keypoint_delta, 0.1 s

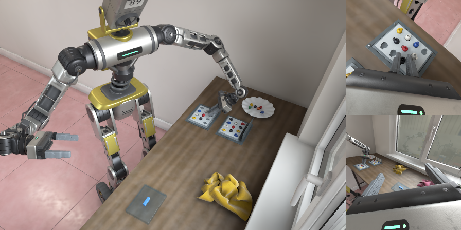R -310 726 639, 99 7 7, 9 -36 -93, 110. L 254 1048 1192, -68 73 0, 1 0 100, 16. Base. Camera 1821, 3 67 74, 100 -4 0

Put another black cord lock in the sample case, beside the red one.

R500500500 L500506500500500494500500506 B500500500
